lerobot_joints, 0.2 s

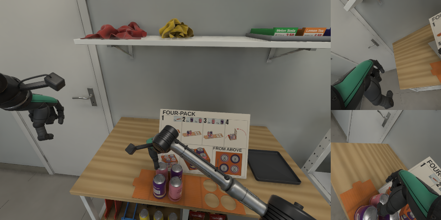R joints 39 18 -48 97 18 -79 37, 519 -15 989, 0 1 -100, 98 22 0, 45, tips 15 6 121, 15 90 126, 6 43 74, -10 40 66, -22 39 60. L joints 56 59 -33 119 57 -97 45, 471 260 1205, -1 0 -100, -100 -9 1, 37, tips 15 -11 112, 15 -82 113, 6 -43 74, -10 -41 66, -21 -39 59. Torso joints 384. Base. Camera 98 -11 1468, 86 -11 -50, -12 -99 0
{"right_j1.pos": 38.9, "right_j2.pos": 17.6, "right_j3.pos": -47.6, "right_j4.pos": 97.0, "right_j5.pos": 18.3, "right_j6.pos": -79.3, "right_j7.pos": 36.8, "right_grip.pos": 47, "right_thumb_x.pos": 15.2, "right_thumb_y.pos": 6.4, "right_thumb_z.pos": 121.2, "right_index_x.pos": 15.3, "right_index_y.pos": 89.7, "right_index_z.pos": 126.3, "right_middle_x.pos": 6.0, "right_middle_y.pos": 43.5, "right_middle_z.pos": 74.2, "right_ring_x.pos": -9.9, "right_ring_y.pos": 40.2, "right_ring_z.pos": 65.8, "right_little_x.pos": -21.7, "right_little_y.pos": 39.4, "right_little_z.pos": 59.5, "left_j1.pos": 56.3, "left_j2.pos": 59.4, "left_j3.pos": -33.5, "left_j4.pos": 119.2, "left_j5.pos": 57.0, "left_j6.pos": -96.7, "left_j7.pos": 45.3, "left_grip.pos": 39, "left_thumb_x.pos": 15.2, "left_thumb_y.pos": -10.8, "left_thumb_z.pos": 112.4, "left_index_x.pos": 14.8, "left_index_y.pos": -82.3, "left_index_z.pos": 113.3, "left_middle_x.pos": 6.1, "left_middle_y.pos": -43.4, "left_middle_z.pos": 73.9, "left_ring_x.pos": -9.6, "left_ring_y.pos": -40.5, "left_ring_z.pos": 65.8, "left_little_x.pos": -21.1, "left_little_y.pos": -39.2, "left_little_z.pos": 59.2, "t1.pos": 384.3, "forward.pos": 0.0, "left.pos": 0.0, "turn_left.pos": 0.0}

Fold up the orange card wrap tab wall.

{"right_j1.pos": 39.5, "right_j2.pos": 10.9, "right_j3.pos": -49.8, "right_j4.pos": 93.1, "right_j5.pos": 9.6, "right_j6.pos": -84.1, "right_j7.pos": 47.1, "right_grip.pos": 35, "right_thumb_x.pos": 15.6, "right_thumb_y.pos": 14.1, "right_thumb_z.pos": 109.0, "right_index_x.pos": 15.3, "right_index_y.pos": 82.8, "right_index_z.pos": 113.8, "right_middle_x.pos": 6.1, "right_middle_y.pos": 43.6, "right_middle_z.pos": 75.0, "right_ring_x.pos": -10.0, "right_ring_y.pos": 40.0, "right_ring_z.pos": 65.2, "right_little_x.pos": -21.2, "right_little_y.pos": 39.6, "right_little_z.pos": 58.6, "left_j1.pos": 56.3, "left_j2.pos": 59.4, "left_j3.pos": -33.4, "left_j4.pos": 119.2, "left_j5.pos": 57.0, "left_j6.pos": -96.7, "left_j7.pos": 45.4, "left_grip.pos": 39, "left_thumb_x.pos": 14.6, "left_thumb_y.pos": -11.2, "left_thumb_z.pos": 111.9, "left_index_x.pos": 14.6, "left_index_y.pos": -82.6, "left_index_z.pos": 113.0, "left_middle_x.pos": 6.2, "left_middle_y.pos": -43.5, "left_middle_z.pos": 73.7, "left_ring_x.pos": -9.6, "left_ring_y.pos": -40.6, "left_ring_z.pos": 65.8, "left_little_x.pos": -20.9, "left_little_y.pos": -39.1, "left_little_z.pos": 59.3, "t1.pos": 384.3, "forward.pos": 0.0, "left.pos": 0.0, "turn_left.pos": 0.0}
